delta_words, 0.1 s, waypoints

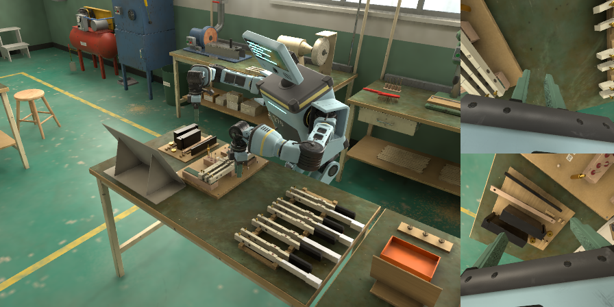R -173 808 1805, 0 100 -1, 10 -1 -99, 110. L 49 884 1348, 0 100 -1, 26 -1 -97, 26. Base. Camera 1032, 1 50 86, 100 -1 0

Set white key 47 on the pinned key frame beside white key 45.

R right 1 down 1 L right 18 down 1 near 67 cw 10 B500500500
